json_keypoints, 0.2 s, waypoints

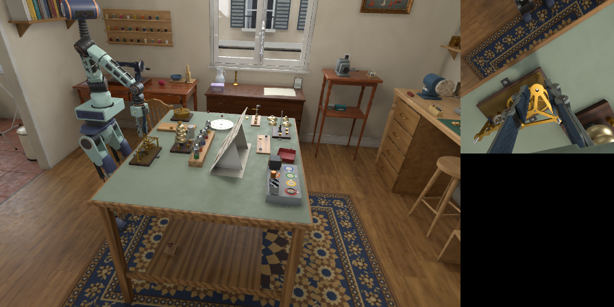R 417 -226 118, 0 0 -100, 26 97 -1, 32. Base. Camera 1183 -1716 890, -12 86 -50, 99 15 2
{"arm": {"points": [417.4, -225.5, 238.5, 410.3, -251.4, 118.6, 423.9, -200.8, 118.3]}, "base": [0.0, 0.0, 0.000]}

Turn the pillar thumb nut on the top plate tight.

{"arm": {"points": [417.4, -225.4, 238.5, 412.2, -244.0, 118.6, 421.9, -207.9, 118.4]}, "base": [-0.1, -0.1, 0.000]}
